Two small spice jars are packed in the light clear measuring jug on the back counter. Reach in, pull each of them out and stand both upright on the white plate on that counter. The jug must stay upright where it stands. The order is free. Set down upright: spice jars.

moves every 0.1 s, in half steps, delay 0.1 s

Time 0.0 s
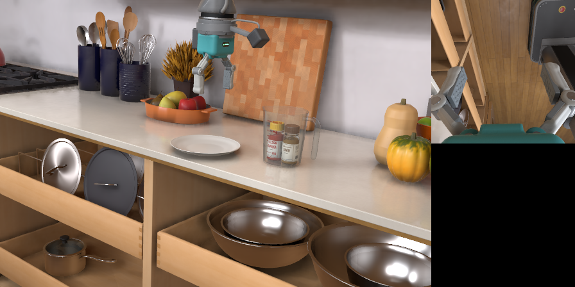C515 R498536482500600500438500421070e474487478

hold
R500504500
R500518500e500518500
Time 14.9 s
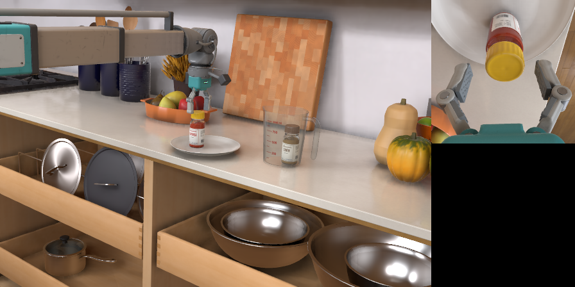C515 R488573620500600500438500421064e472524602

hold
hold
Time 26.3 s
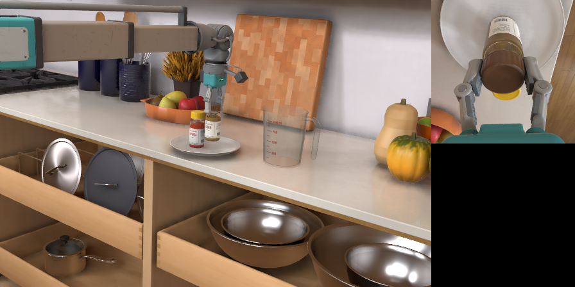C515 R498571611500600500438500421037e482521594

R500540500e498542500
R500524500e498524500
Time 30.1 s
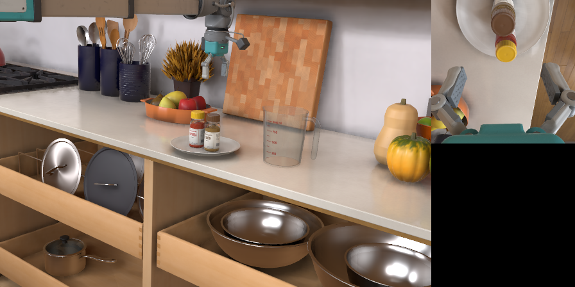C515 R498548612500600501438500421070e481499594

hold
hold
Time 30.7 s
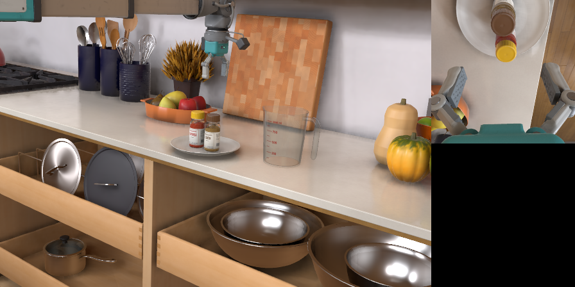C515 R498548612500600501438500421070e481499594

hold
hold
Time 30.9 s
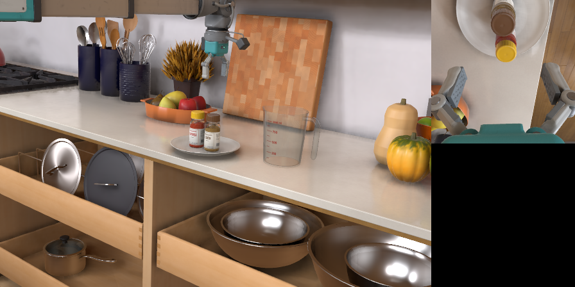C515 R498548612500600501438500421070e481499594

done
